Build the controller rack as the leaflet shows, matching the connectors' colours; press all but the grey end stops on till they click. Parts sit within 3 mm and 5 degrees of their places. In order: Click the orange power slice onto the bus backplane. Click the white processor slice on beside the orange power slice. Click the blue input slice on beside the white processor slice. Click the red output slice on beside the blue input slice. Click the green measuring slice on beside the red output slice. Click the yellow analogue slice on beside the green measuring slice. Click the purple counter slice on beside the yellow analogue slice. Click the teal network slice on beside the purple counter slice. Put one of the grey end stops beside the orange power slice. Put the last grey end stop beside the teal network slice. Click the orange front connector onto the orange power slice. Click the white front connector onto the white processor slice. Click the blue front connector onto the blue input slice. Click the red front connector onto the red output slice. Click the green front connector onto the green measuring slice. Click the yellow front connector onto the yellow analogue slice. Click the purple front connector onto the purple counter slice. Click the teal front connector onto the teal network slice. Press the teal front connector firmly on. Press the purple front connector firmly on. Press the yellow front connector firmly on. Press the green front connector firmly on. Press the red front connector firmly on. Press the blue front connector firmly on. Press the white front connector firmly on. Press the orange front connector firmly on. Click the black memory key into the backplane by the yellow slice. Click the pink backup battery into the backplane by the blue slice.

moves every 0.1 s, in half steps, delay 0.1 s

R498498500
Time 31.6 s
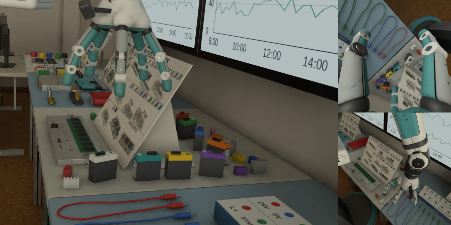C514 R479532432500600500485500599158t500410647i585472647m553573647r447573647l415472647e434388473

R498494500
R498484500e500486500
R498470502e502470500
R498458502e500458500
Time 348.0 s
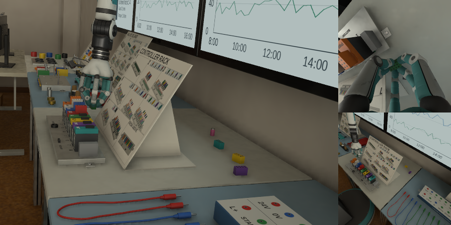C514 R443581590493599485590512542011t500485646i522493646m507511645r493511646l480494646e446418597

R492480488506500502500
R494484486504500502500
R496486486504500500500m488478482r513475480
R496484482504502500500
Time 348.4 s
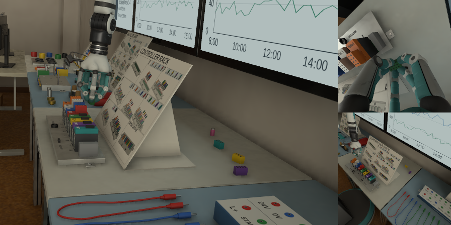C514 R442577588492599489590512543011t500485646i522493646m507511645r493511646l480494646e447413596

R496476468506502498500
R501464440510496494500
R507456418510482490500
R509456406510458492500i472507482m489478483r512475480
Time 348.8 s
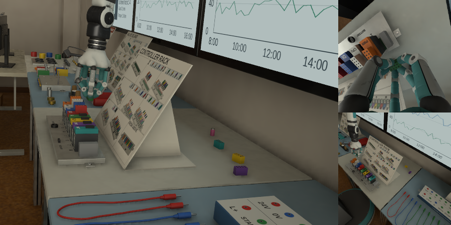C514 R442571580494600495589508545011t500485646i522493646m507511645r493511646l480493646e451408591

R507466410508438494500
R505476420506432494500
R503482426504430494500
R503486428500430494500
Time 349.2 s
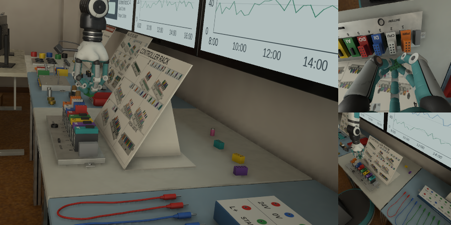C514 R444564561500600500561500580011t500485646i522493646m507511645r493511646l480493646e463402575

R501490428498432494500
R501494430496434494500
R499498432494434492500
R499504436492436492500
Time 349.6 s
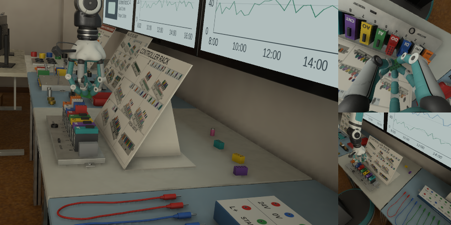C514 R445562546504600500513499599011t500485646i522493646m507511645r493511646l480493646e472403558

R497508440490442494500t500521487m490478484r511475481l527506483
R499514450490452494500
R499520460492462494500
R498522474494474496500
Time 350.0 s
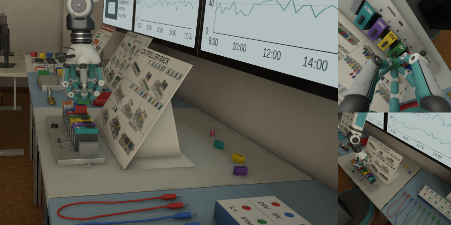C514 R445565534510599497473506596011t500485646i522493646m508511645r493511646l480493646e477408543

R498518486496486498500
R498510494
hold
hold
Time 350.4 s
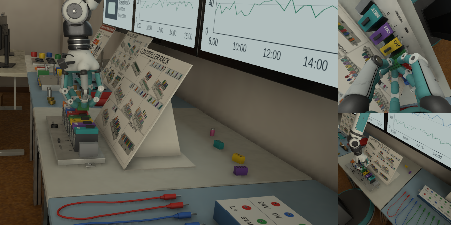C514 R445568531511599496464508593011t500485646i522493646m508511645r493511646l480493646e479413539

hold
hold
R500502500t500521486i471507482m491478485r510475482
R500508502
R500508502
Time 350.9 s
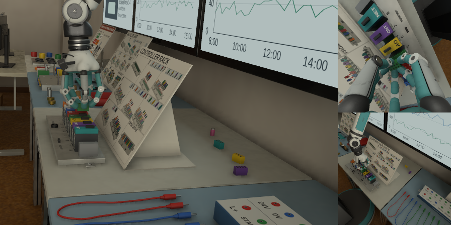C514 R445569531511599496465508593011t500485646i522493646m508511645r493511646l480493646e479414539

R498506500
R496508498
R498510498502498500500
R500508498
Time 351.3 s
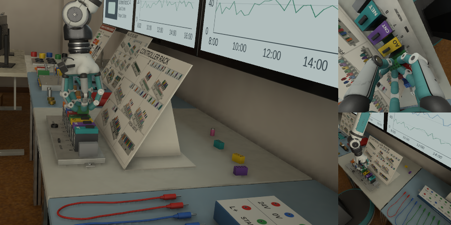C514 R445571532511599496464508593011t500485646i521493646m508511645r493510646l480493646e480416540

hold
R498504498
hold
hold
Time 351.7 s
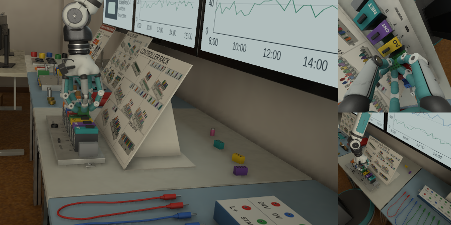C514 R445571532511599496464507593011t500485646i521493646m508511645r493510646l480493646e480417539

Rt500522486i471507481m492478485r509475483
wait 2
R500508498
R500512498
R500514498
R498514498
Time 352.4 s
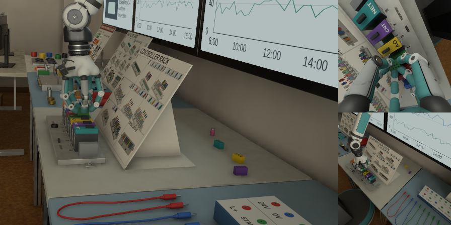C514 R445572532511599496464507593011t500485646i521493646m508511645r493510646l480493646e480417539

hold
Rt500520487i473509483m485479481r517476479l527509483
R500504498
R500500498
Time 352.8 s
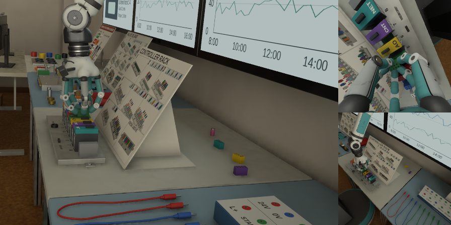C514 R445573532511599497464507593011t500485646i521493646m507511645r493511646l480493646e480418539

R498498500
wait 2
Rt500516491i478506488m488483487r512481486l521506488
Rt500505497i492502497m496494496r504493496l508502497
Rt500499500i501500500m500501500r500501500l500500501
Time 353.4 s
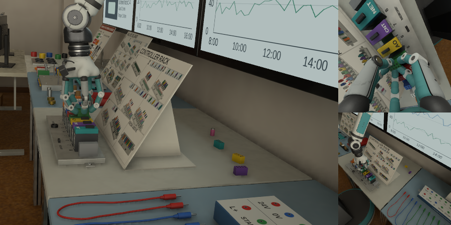C514 R445573532511599497464507593011t500485646i522493646m508511645r493511646l479494646e480418539

Rl499500500
Rt500500499m500501499r500500499
Rt500500499i500500499m500501499r500500499l500500499
Rl500500499
R500498498t500497499i503499499m503504500r498503499l497499499
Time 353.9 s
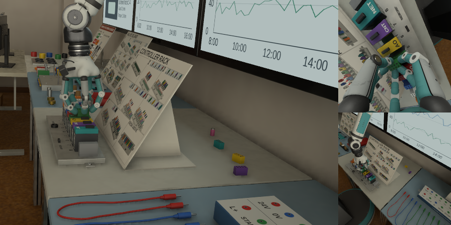C514 R445572532511599497464507593016t500482646i524492646m508512645r493513646l477493646e480418539

R500496498t500498500i501500500m502503501r498501500l498500500
R498494498t500494500i505498500m505507501r495505500l495498500
R498492498t500494501m507509502r494507501
R500492498i503499501l497499501
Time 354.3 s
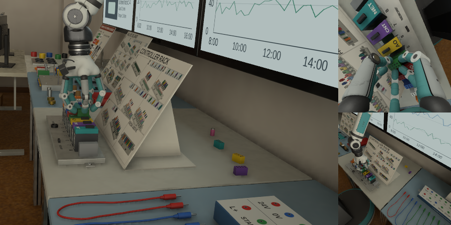C514 R445572532511599496464507593024t500478646i527491646m511516645r490516646l474492646e480417539

R500490498m505506501r496504501
R498488498t500499500i499500500m503505500l501500500
R498486498t500499500i498501500m500502500l502501500
R498490498i497501500m499499500l503501500
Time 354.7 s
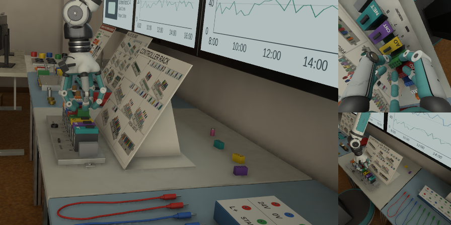C514 R446569531511599496464507593037t500475646i529491646m517523646r485521647l473491646e480415539

Ri497501500m498498500
Ri497501500
hold
hold
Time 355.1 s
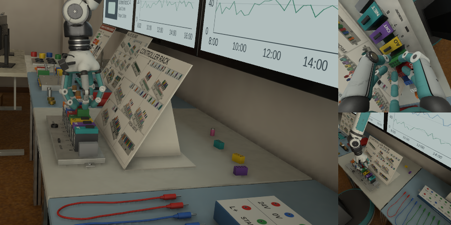C514 R445569531511599496464507593036t500474646i526492646m515522646r485521647l475492647e479414538

R506484488500504502500t500496500i503499500m502503500r497504500l496499500
R518470474500508504500t500495500i504498500m503504500l495498500
R537466450502514504500r497504500
R553468427504520506500l498499500
